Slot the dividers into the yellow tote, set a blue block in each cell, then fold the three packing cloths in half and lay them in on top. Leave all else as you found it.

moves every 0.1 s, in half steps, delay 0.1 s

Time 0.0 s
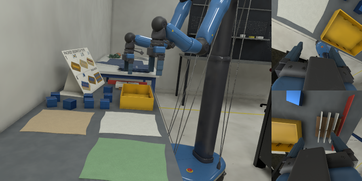C514 R490567631500600500471500596094e559512672 L526547523500600500471500596094e590511565

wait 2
R502500501 B501501500
B501501499
R502500501 B501502498
R502498504 B502503498
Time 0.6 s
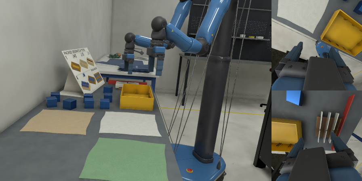C514 R490567631500600500471500596094e560512671 L525547523500600500471500596094e589511565

R504498505500498500500 B503504498
R505500503 B503504497
R507500505 B504504497
R505500506500498500500 B504505496
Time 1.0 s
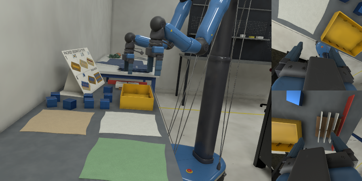C514 R490567631500600500471500596094e560513671 L523547521500600500472500596094e588511563

R507500507 B505506496
R507500507500498500500 B505507495
R507498507 B506507495
R507500507500498500500 B506507495
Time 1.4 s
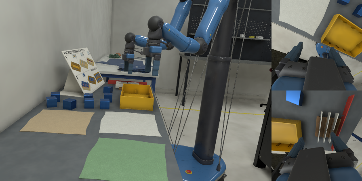C514 R490567632500600500471500596094e561514669 L520547519500600500473500596094e585511560

R509500509 B506508495
R509500511500498500500 B506509494
R509500511500496500500 B507509493
R510500510 B508509493
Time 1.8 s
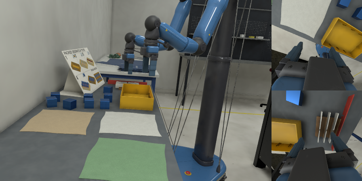C514 R491567632500600500470500595094e562514667 L516547517500600500475500597094e582511556

R511500513500498500500 B508510493
R511500513500498500500 B508511492
R511500513500496500500 B509511492
R511498513 B509511492
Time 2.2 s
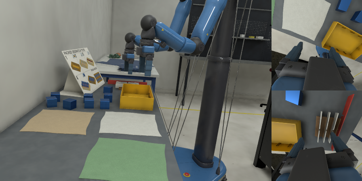C514 R490567632500600500470500596094e563515665 L511547514500600500477500597094e578511552

R512500514500496500500 B509512492
R512500514 B509512492
R512498514500496500500 B510512491
R514500515 B510513491
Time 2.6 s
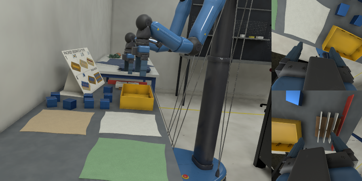C514 R491567632500600500470500595094e565516662 L506547511500600500479500598094e573511547

R514500515501498498500 B510513491
R512500514501496498500 B510513491
R511500515500496500500 B511513491
R513500516500496500500 B511513491
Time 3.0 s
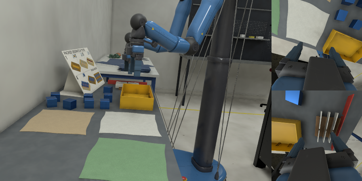C514 R491567632500600500471500596094e566517658 L500547507500600500482500598094e568511541

R514500515500496500500 B511513490
R514500515500496500500 B511513490
R516500516500496500500 B511514490
R513498516 B510514491
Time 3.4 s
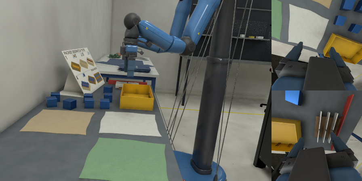C514 R490567633500600500471500596094e567517654 L493547504500600500485500599094e562511536

R514500515500496500500 B510514491
R514500515 B511513491
R514498515502496501500 B511513490
R513500516500496500500 B510513490
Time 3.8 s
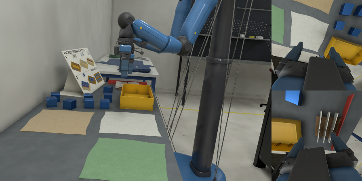C514 R491567633500600500471500596094e568518650 L485547500500600500488500599094e556511531

R513502516500496500500 B510513491
R514500515500496500500 B510513491
R514498515 B510513491
R512498514500496500500 B510513491
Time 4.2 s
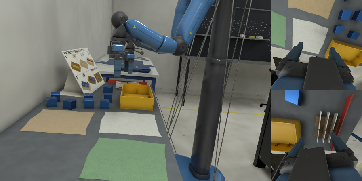C514 R491567633500600500471500596094e569518646 L479547498500600500491500600094e551511526

R512500514 B510512491
R512500514500496500500 B510512492
R512500514 B509511492
R511500513500498500500 B509511492
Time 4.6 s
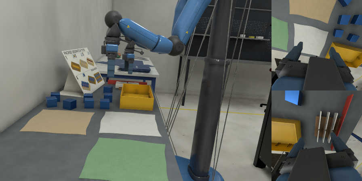C514 R491567633500600500471500596094e570518641 L472547495500600500494500600094e545511522

R511500513500498500500 B508511492
R511500513500496500500 B508511493
R512500511 B508510493
R510498510501498498500 B508509493
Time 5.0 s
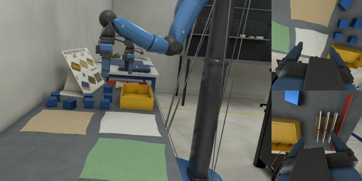C514 R491567633500600500471500596094e570518637 L468547493500600500496500600094e540511518

R509498511 B507509494
R506500512500498500500 B506508494
R507500510 L502498501 B506508494
R509500509502498501500 B506507495
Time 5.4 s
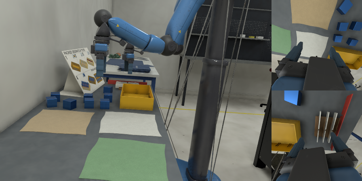C514 R491567633500600500471500596094e570518634 L463546492500600500498500600094e536511515

R510500507500496500500 B505507496
R508500506 B505506496
R505498506 B504506496
R505498506 B504505496
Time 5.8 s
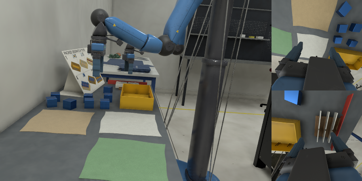C514 R491567633500600500471500596094e570518631 L460547491500600500499500600094e533511513

R504500505502498501500 B503504497
R504500505 B503503497
R504500505 B503503498
B502503498
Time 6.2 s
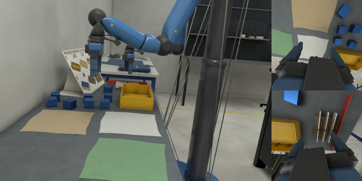C514 R491567633500600500471499596094e570518630 L458546490500600500500500600094e531511512

R502500501
B501501499
hold
hold
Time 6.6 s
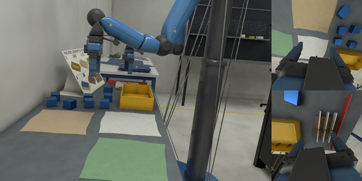C514 R491567633500600501471499596094e570518629 L457546490500600500500500600094e531511511

R502500501
hold
hold
hold
R500504500500502500494
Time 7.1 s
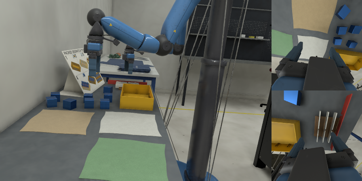C514 R491567633500600501471499596094e570518629 L457546490500600500500500600094e531511511

R500512503500506500478
R500524503500512500500
R499534504500516500464
R501542506500520500500
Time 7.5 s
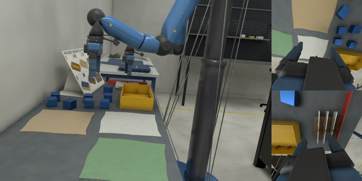C514 R491572634500600500479500598058e570518629 L457546490500600500500500600094e531511511

R500546507500522500475
R501544506500520500500
R499538504499518502492
R500526503499514502500
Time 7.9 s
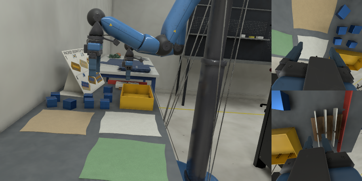C514 R491582635500600500494500600028e570518629 L457546490500600500500500600094e531511511

R500514503500508500500
R499506502
hold
R500500500
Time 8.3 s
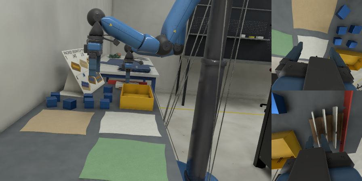C514 R491584636500600500498500600028e570518629 L457547490500600500500500600094e531511511

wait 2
R500504500
R500508500
R502510501
R502510501
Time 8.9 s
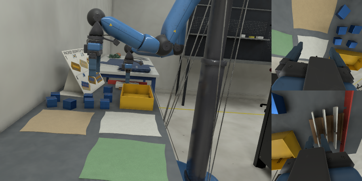C514 R491585636500600500498500600028e570518629 L457546490500600500500500600094e531511511

R500510500
R500510500
R500512500
R502512501
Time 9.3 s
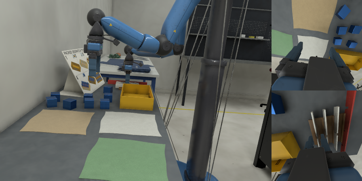C514 R491588636500600500498500600028e570518629 L457546490500600500500500600094e531511511

R500510500
R500510500
R500510500
R500510500
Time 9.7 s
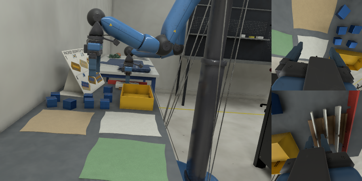C514 R491590636500600500498500600028e569518629 L457546490500600500500500600094e531511511

R500510500
R500510500
R500510500
hold
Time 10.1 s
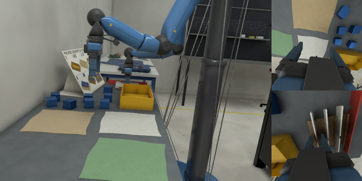C514 R491592636500600500498500600028e569518629 L457546490500600500500500600094e531511511

hold
hold
R502500501499500502472
hold
hold
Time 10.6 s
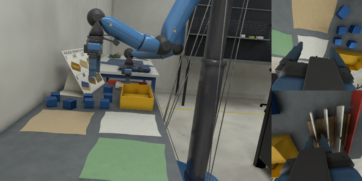C514 R491593636500600500498500600027e569518629 L457547490500600500500500600094e531511511

hold
hold
hold
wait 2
R500490500
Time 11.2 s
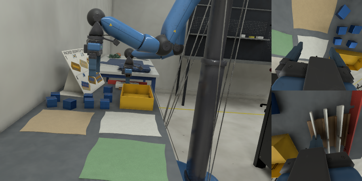C514 R491593636500600500498500600003e569518629 L457547490500600500500500600094e531511511

R501478498
R502460497
R503444495
R508432486501502498500
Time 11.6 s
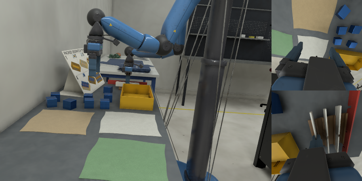C514 R491586635499600500498500600003e571518629 L457547490500600500500500600094e531511511

R512430472
R515446454
R516466440
R518484427
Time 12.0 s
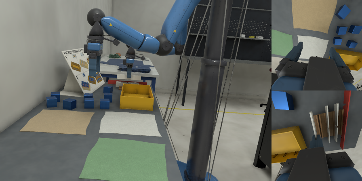C514 R494573626500600501499499600003e574518630 L457546490500600500500500600094e531511511

R518496419498500499500
R517500417
R517500417
R517500417
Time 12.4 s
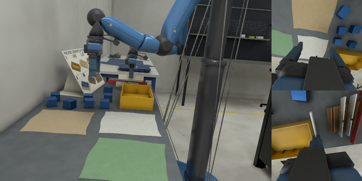C514 R498572608500600501499499600003e574518632 L457546490500600500500500600094e531511511

R517500417
R516500416
R517502417
R518500415498502499500
